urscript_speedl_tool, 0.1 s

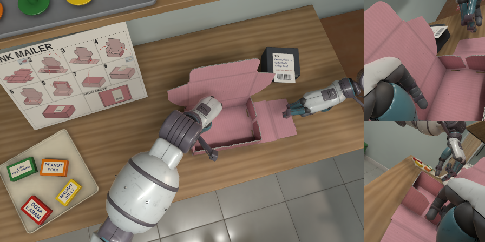R 405 942 300, -33 94 -8, -92 -34 -18, 36, tips 22 19 141, 23 96 141, 9 55 93. L 90 888 259, 1 100 2, -54 2 -84, 11, tips 21 -36 153, 23 -80 155, 9 -54 90. Camera 1007, 2 96 28, 100 -2 0

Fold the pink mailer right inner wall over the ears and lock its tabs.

speedl(in_tool([0.001, -0.042, 0.105, 0.00, 0.00, 0.00]), a=5) # right
rq_move(179) # right
set_thumb([0.010, 0.001, -0.006]) # right
set_index([0.000, 0.000, 0.000]) # right
set_middle([0.000, 0.000, 0.000]) # right
speedl(in_tool([0.006, -0.005, 0.218, -0.01, 0.00, -0.07]), a=5) # left
rq_move(231) # left
set_thumb([0.000, 0.000, 0.000]) # left
set_index([0.000, 0.000, 0.000]) # left
set_middle([0.000, 0.001, 0.015]) # left
